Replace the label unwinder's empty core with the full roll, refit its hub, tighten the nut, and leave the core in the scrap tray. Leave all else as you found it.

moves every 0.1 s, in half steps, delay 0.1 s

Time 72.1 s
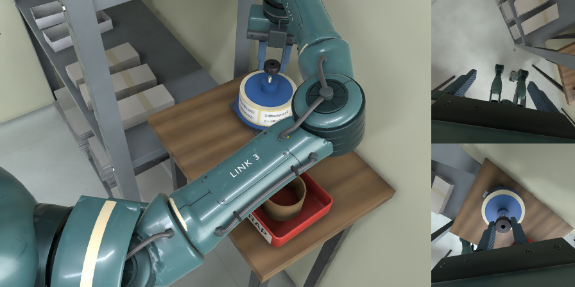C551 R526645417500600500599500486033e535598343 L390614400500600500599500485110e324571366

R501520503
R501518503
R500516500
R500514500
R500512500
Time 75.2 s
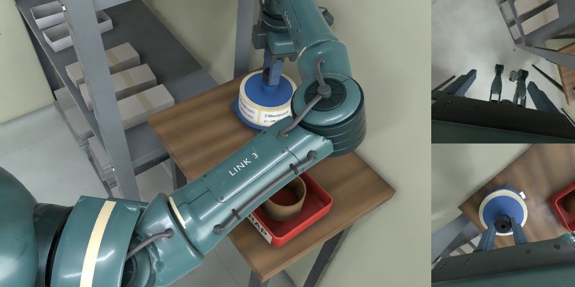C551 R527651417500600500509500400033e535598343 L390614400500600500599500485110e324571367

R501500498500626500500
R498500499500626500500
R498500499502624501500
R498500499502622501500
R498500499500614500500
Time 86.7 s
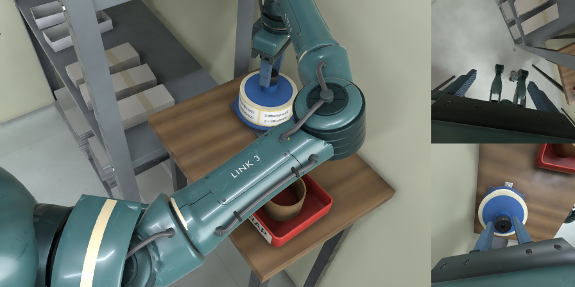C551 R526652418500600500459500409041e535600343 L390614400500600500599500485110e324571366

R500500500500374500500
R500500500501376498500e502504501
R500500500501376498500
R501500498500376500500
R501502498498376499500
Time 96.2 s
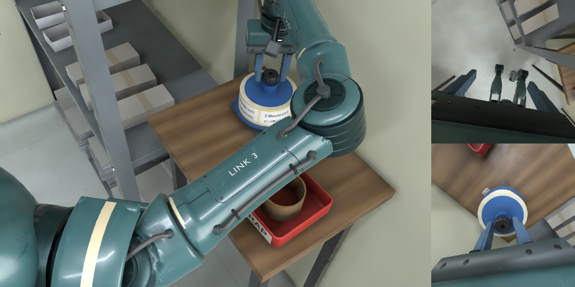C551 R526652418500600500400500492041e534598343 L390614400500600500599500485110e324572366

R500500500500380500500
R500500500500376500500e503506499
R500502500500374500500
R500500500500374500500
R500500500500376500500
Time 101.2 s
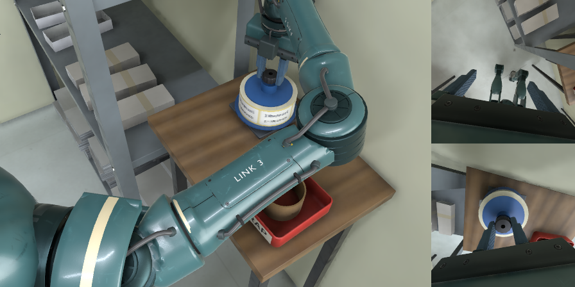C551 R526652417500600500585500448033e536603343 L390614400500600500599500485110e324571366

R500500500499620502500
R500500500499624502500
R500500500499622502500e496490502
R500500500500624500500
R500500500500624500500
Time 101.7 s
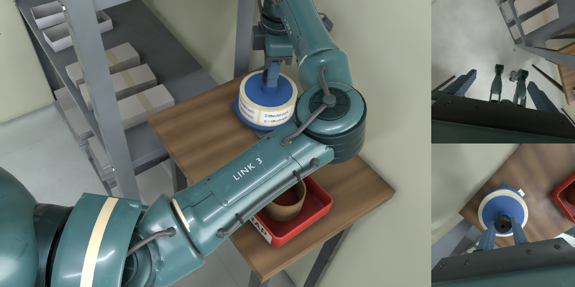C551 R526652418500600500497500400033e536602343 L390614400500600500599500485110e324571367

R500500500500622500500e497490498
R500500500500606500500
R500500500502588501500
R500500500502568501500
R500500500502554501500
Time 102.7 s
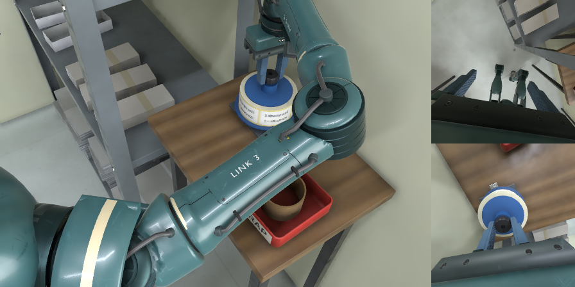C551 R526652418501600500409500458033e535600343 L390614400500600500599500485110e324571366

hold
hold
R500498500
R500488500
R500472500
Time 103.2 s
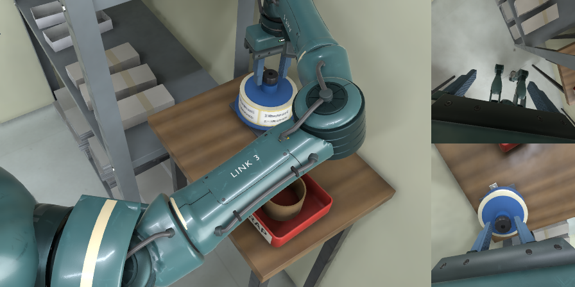C551 R526652418501600500408500460048e535600343 L390614400500600500599500485110e324571366

R498450499500498500500
R493434495500492500522
R479432485500470500500e492470490
R458440473500444500500
R441450462500422500500
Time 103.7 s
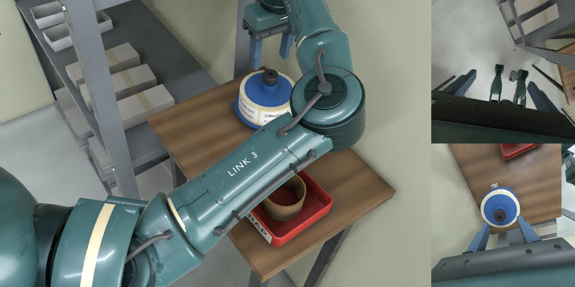C551 R525640416500600500412500452058e534595342 L390614400500600500599500485110e324571366

R433456456500410500500
R439464458499414502500
R448470466499428502500
R463480477500450500500
R477488484498470499500e498490496
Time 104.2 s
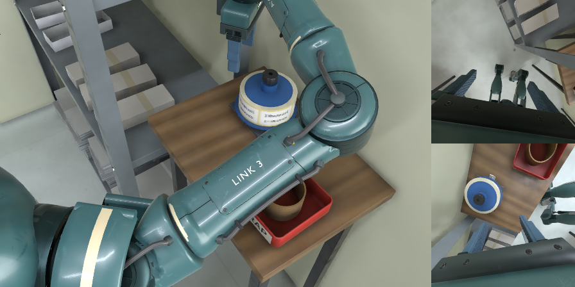C551 R509628406500600500470500405070e535592338 L390614400500600500599500485110e324571366

R490494493498486499500
R496498499499496502500
hold
hold
hold
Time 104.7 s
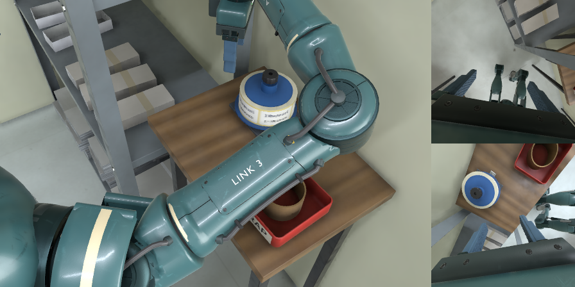C551 R506627405500600500479500402070e535591337 L390614400500600500599500485110e324571367

hold
hold
hold
hold
hold
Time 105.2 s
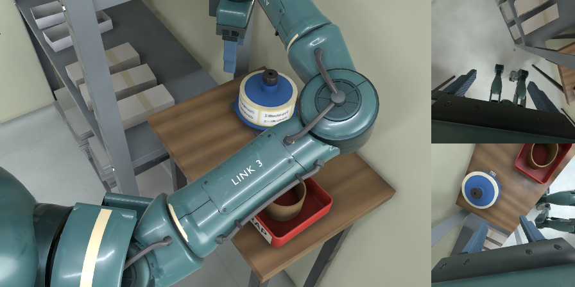C551 R506627405500600500479500402070e535591337 L390614400500600500599500485110e324571367

hold
hold
hold
hold
hold
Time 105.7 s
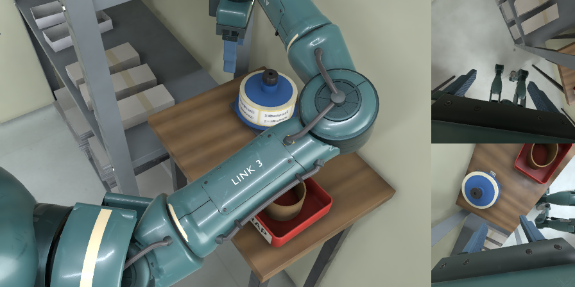C551 R506627405500600500479500402070e535591337 L390614400500600500599500485110e324571367

done
